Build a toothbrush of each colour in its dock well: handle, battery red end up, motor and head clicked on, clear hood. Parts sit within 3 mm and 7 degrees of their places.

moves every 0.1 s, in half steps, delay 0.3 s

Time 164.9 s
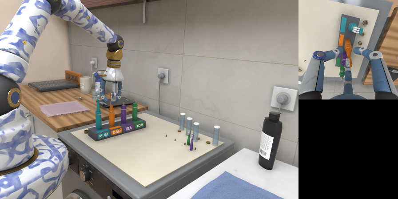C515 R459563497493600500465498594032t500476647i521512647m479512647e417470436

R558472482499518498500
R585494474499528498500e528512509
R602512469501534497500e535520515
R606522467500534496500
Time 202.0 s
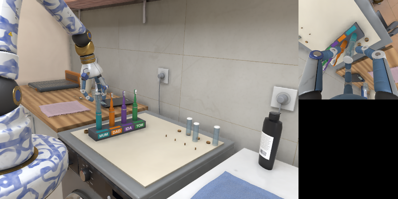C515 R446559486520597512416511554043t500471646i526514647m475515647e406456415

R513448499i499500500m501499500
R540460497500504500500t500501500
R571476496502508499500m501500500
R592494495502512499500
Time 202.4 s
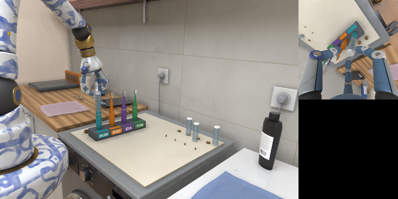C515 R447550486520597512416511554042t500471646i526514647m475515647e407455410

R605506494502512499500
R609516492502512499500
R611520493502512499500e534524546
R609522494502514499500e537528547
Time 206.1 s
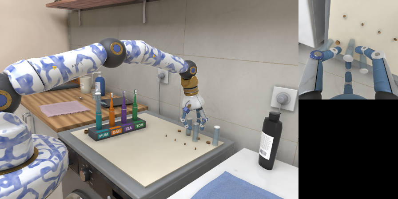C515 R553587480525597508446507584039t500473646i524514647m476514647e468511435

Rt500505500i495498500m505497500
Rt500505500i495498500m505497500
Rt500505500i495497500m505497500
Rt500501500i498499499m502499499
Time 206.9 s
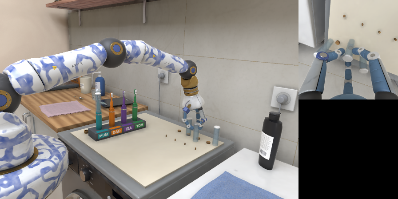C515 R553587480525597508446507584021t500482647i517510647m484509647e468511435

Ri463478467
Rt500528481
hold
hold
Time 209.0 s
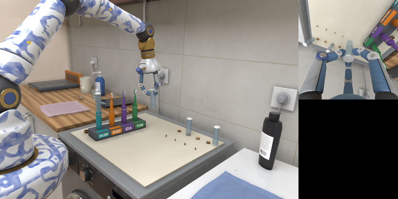C515 R500551489516598507446503584018t500484645i516510646m486509646e429471433

R400456517
R401458519498500505500
R404464520498500505500
R417472516498500505500
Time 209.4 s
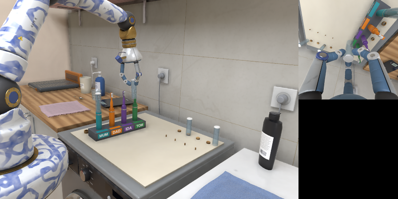C515 R479541493513599507445502584018t500484645i516510646m486509646e418465428

R433482513498500505500
R459498508
R482512504
R496514500
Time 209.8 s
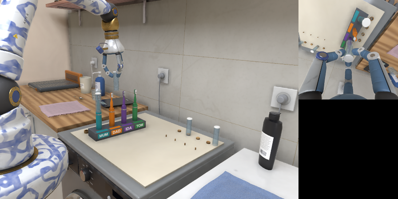C515 R460535497510599505445501584018t500484645i516510646m486509646e412462425

Rt500528482i463476466
hold
hold
R501506502
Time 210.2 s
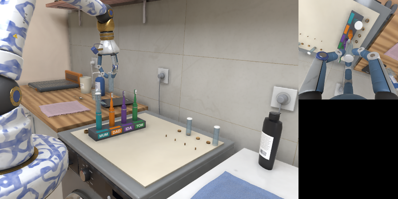C515 R459537497509599505446501584018t500484645i516510646m486509646e411462425

R503512501
R503516501
R500520500503500501500
R500532500
R499544498500500500500
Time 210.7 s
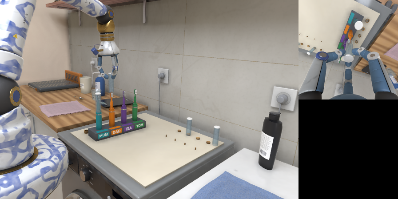C515 R459539497509599505446501584018t500484645i516510646m486509646e412462426

R500552500
R498554501
R500546500
R500536500
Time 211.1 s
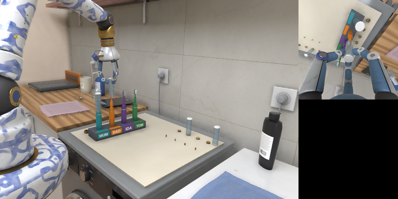C515 R459547497509599506445500584018t500484645i516510646m486509646e412463427

R499528498
R499522498
R500518500
R500518500
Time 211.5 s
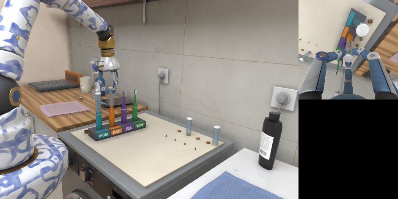C515 R459556497509599506446500584018t500484645i516510646m486509646e412465430

R500520500e495508509
R500520500t501528482m535480470
R500510500
R500500500t500529481i463478468m535479469
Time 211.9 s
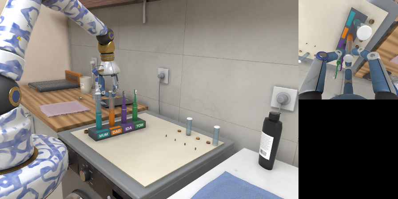C515 R459559497509599506446500584018t500484645i516510646m486508645e412465431

R500498500
hold
hold
hold
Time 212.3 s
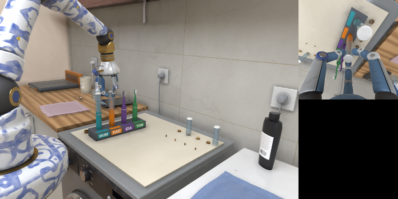C515 R459559497509599506445500584018t500484645i516510646m486508645e412466431

Rt500516492i479487487m521488487
Rt500500499i499500500m501500500
Rt500499500i501500500m499500500
Rt500499500i501500500m499500500
Rt500499500i501500500m499500500
Rt500498500i501501500m499501500
Rt500491500i507504499m492505500
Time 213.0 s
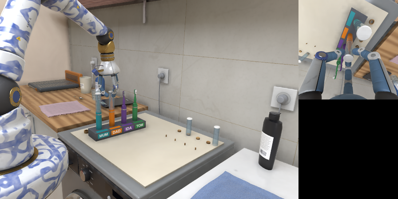C515 R459559497509599506445500584023t500481645i518511647m483509646e412466431

Rt500490501m491505500
Rt500493501i505502500m493504500
hold
hold
hold
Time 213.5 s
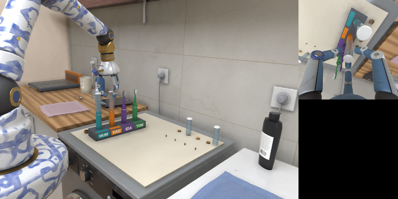C515 R459559497509599506445500584040t500472646i524514646m476514646e412466431

R500482500
R502462499
R510450498502500499500
R523450494502502499500t500499500i501501500
R556466488503506497500
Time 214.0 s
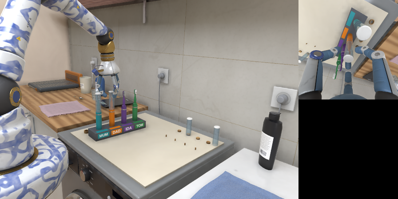C515 R459557497509599506445500584041t500472646i524514647m475514646e412465430

R586482481506510495500
R606498476508514494500
R611508473507514492500
R611516473507514492500e535516515
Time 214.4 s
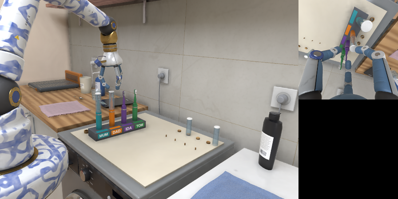C515 R467548495511599507448499585042t500471646i525515647m475514646e415464427

R611520473509512491500
R611522473509512491500
R611524473509514491500
R610526476509514491500
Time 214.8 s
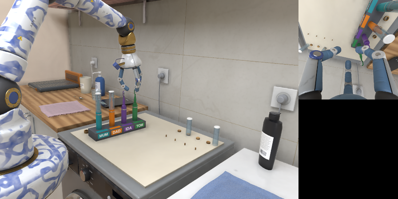C515 R490550490516598511456497590043t500471646i525515647m475514646e424467430

R609528474507514492500
R609530474507514492500
R609532474509514491500
R607532475509512491500
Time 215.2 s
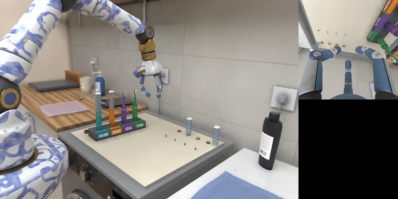C515 R516556484523596516466493594043t500471646i525515647m475514646e436473432

R607532475509512491500e563550504
R609534474509514491500
R608536477509514491500
R606538476509512491500
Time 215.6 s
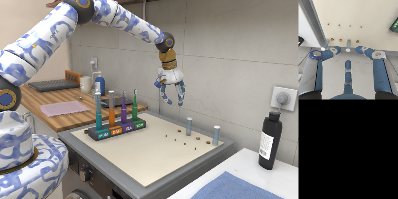C515 R536561479529594518473490596043t500471646i525515647m475514646e450482433

R604538477509512491500
R592536480507512492500
R574534484506510493500
R547532492505506496500
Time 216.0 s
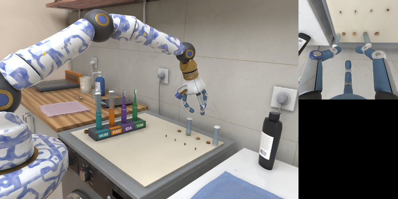C515 R559569474535591520482486597043t500471646i525515647m475514646e465497431

R525526497
R509516500
R502504499501500497500
hold
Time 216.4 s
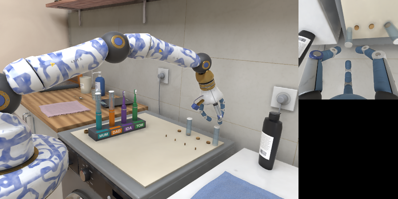C515 R572576471539590521487483598043t500471646i525515647m475514646e473509428

hold
hold
hold
R498516501
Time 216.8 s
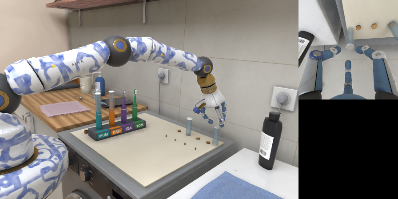C515 R573577471540589521487483598043t500471646i525515647m475514646e473509428

R498532501
R498538501
R500534500
R499528498
R500520500
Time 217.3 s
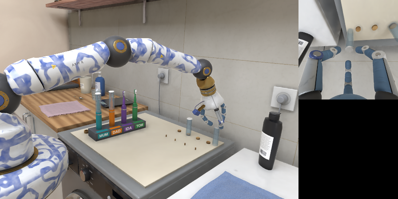C515 R573581471540589521487483598043t500471646i525515647m475514646e473510428

R500510500
hold
hold
Rt500502500i498498500m502499500
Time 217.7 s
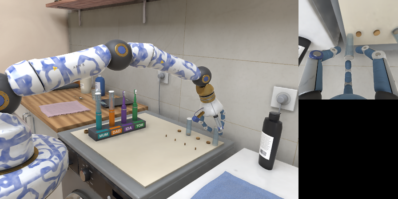C515 R572587471540589521487483598043t500471646i525515647m475514646e474513429

Rt500505500i496497500m503498500
Ri496497500m503498500
Rt500505500i496497500m504498500
Rt500505500i495497500
Rm504498500
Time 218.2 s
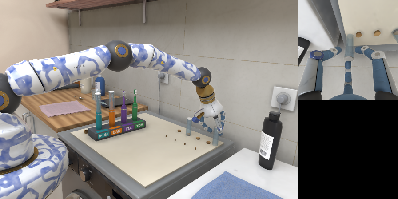C515 R573587471540589521487483598036t500475646i522513647m477513646e474513429

Rt500505500i495498500
Rt500504500i495498500m503498500
Rt500502500i498499500m501499500
Rt500511494i485491491m515491492
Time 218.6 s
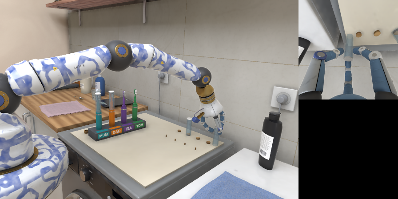C515 R573587471540589521487483598027t500479646i518510647m480511646e474513429

Rt500523487i471483479m529483480
Rt500531479i463478466m537479468
Rt500529480i464479468m535480471
Rt500529481m534482474
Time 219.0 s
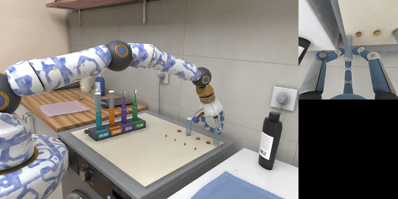C515 R573587471540589521487483598020t500483646i515509646m483509645e474513429

Rm533482475
Rt500528482i464479468
hold
R500498500
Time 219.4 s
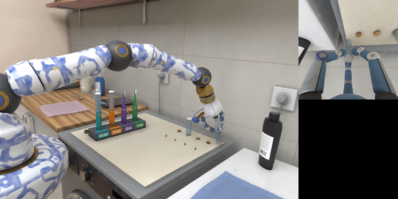C515 R573587471540589521487483598018t500484645i515509646m485509644e474513429

R500484500
R496468502
R477454508499500503500
R456448515497498503500
R434444524498496505500e449432523
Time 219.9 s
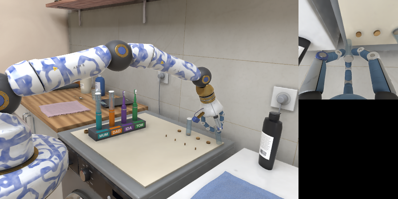C515 R573585471540589521487483598018t500484645i515509646m485509644e473511429

R418444528496496506500
R409444533494496507500
R408448533495496509500
R407450532495496509500
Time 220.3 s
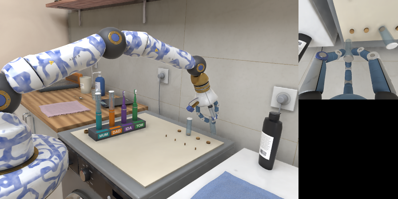C515 R560573475537590521485484598018t500484645i515509646m485509644e463497433

R405452532495494509500
R404452535495494509500
R406454534495496509500
R406454534495496509500
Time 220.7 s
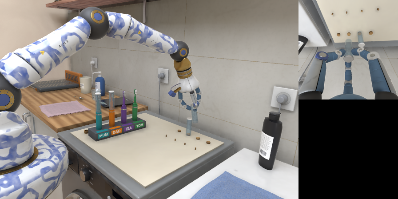C515 R543564481533592520483485597018t500484645i515509646m485509644e450485435

R404456535495494509500
R404456535493494510500e444474503
R404458535493496510500e447478504
R404458535495496509500e449480499
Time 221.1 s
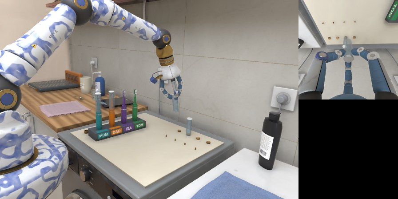C515 R523554488527595518481487597018t500484645i515509646m485509644e438476435

R404460535495496509500
R404460535495494509500i463479467m533482476
R405462537495494509500
R406464534495496509500
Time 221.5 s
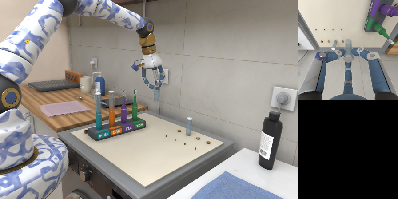C515 R503545496521597516478489597018t500484645i515509646m485509644e427471435

R409468533494496507500
R421474529496496506500
R437484522498496505500
R462502513
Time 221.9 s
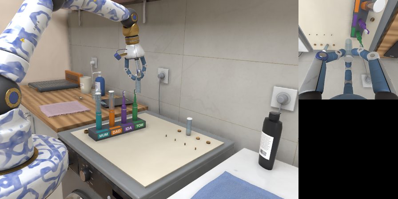C515 R483538503515598513475491596018t500484645i515509646m485509644e419469434

R483514506
R496512502499500503500
R500506500
hold
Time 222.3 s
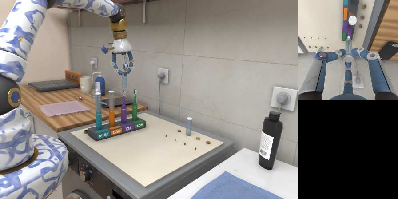C515 R471536507512599512473492596018t500484645i515509646m485509644e416468434

hold
R501504497501500497500
R501512497505500496500
R501516497
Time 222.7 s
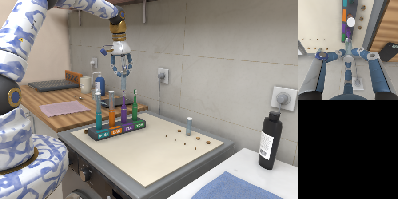C515 R471537507511599512474492596018t500484645i515509646m485509644e416469434

R500520500
R500532500i464478466
R500544500e492508512
R500552500
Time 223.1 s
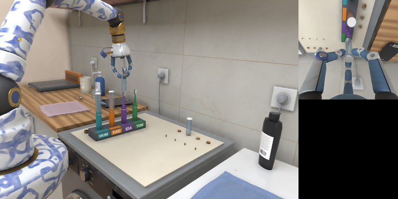C515 R471540507513598514473490596018t500484645i515509646m485509644e416468433

R498554501
R500546500
R499534498
R499526498
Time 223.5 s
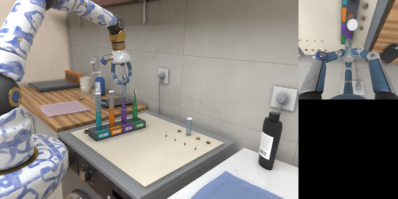C515 R471550507513598514473490596018t500484645i516508646m485509644e415470436

R500522500
R500520500
R500518500
R500518500
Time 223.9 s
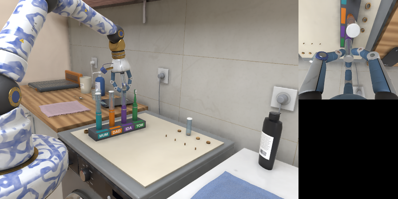C515 R471557507513598514473490596018t500484645i516508646m485509644e415471438

R500520500
R500510500
R498500501i464480470m534480473
R498498501
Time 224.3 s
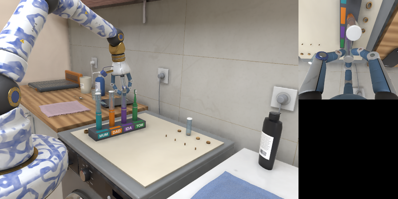C515 R471559507513598514473490596018t500484644i515508645m485510644e415471438

hold
hold
hold
Rt500521487i471483478m527484481
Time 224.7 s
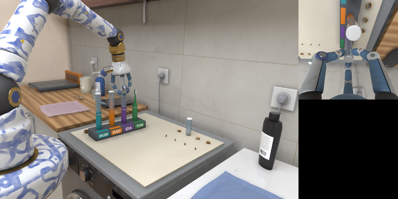C515 R471559507513598514473490596018t500484644i515509645m485509644e415471438

Rt500508496i489494494m510494495
Rt500499500i500500501m500500501
Rt500499500i501501500m499501500
Rt500499500i501501500m499501500
Rt500499499i501501499m499501499
Rt500494500i506503499m495503500
Rt500489501i509505500m491505501
Rt500491502i507504501m492504502
Rm496502501
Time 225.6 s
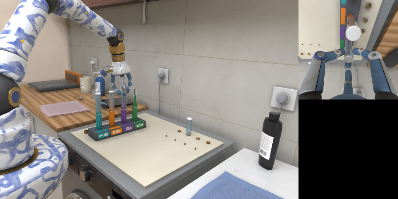C515 R471559507513598514473490596026t500480645i519511646m481511645e415471438

hold
hold
R502484499
R502466499
R506452499m500500501
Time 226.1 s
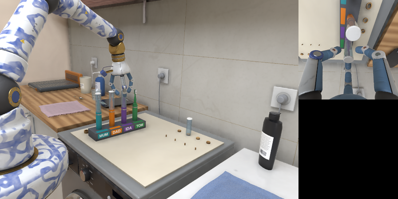C515 R471559507513598514473490596043t500471646i525515647m474515646e415471438

R516450497499500498500m499500500
R543462493501500497500m501500500
R572478489503500497500m501500500
R593498486504500494500
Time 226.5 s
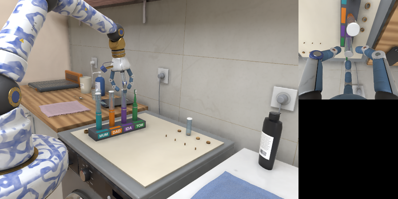C515 R472551507513598514473490596043t500471646i525515647m474515646e416470436

R601512485504500494500
R601522485504500494500e547528516
R602528482504500494500
R600530483504500494500
